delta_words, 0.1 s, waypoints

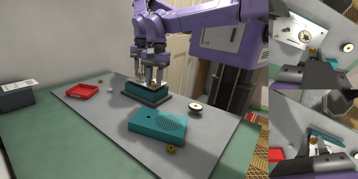R 35 230 687, 0 100 0, 99 0 -15, 29. L 79 228 555, 0 100 0, 87 0 -49, 29. Base. Camera 325, 1 42 91, 100 -2 0

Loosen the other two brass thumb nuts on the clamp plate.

R right 0 cw 45 L down 1 cw 45 B500500500
